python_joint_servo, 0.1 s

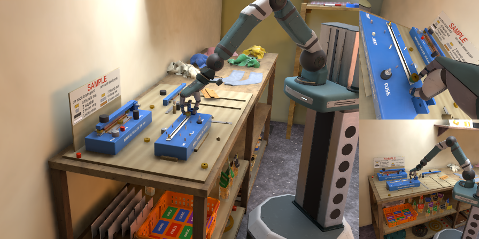R joints 3 33 108 2 0, 641 -19 97, 0 0 -100, 100 -6 0, 15, tips 16 26 124, 15 70 126, 6 44 74. Torso joints 642. Base. Camera 1187 1494 701, -29 -88 -37, -95 31 1
arm.servo_j([0.058, 0.580, 1.888, 0.028, 0.005])
arm.gripper.move(0.015)
arm.move_thumb(0.016, 0.026, 0.124)
arm.move_index(0.015, 0.070, 0.126)
arm.move_middle(0.006, 0.044, 0.074)
torso.move(0.642)
base.move(0.000, 0.000, 0.000)

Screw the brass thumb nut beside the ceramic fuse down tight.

arm.servo_j([0.062, 0.624, 1.809, 0.061, 0.005])
arm.gripper.move(0.013)
arm.move_thumb(0.015, 0.027, 0.124)
arm.move_index(0.015, 0.064, 0.125)
